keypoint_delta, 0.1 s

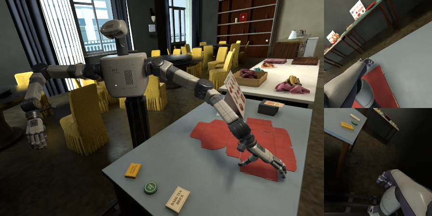R -691 486 757, 0 100 0, 47 0 -88, 67, tips 15 6 124, 21 88 126, 4 88 125, -13 88 121, -28 90 109. L 393 590 559, 1 100 0, -88 1 48, 96, tips 15 36 107, 21 -130 107, 4 -130 108, -13 -131 105, -30 -124 85. Base. Camera 597, -3 40 92, 100 8 0

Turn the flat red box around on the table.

R500500500498500504502500496t500500500i500500500m500500500r500500500l500500500 L498513501500499499500499499t500500500i500500501m500500500r500500500l500499499 B500500500
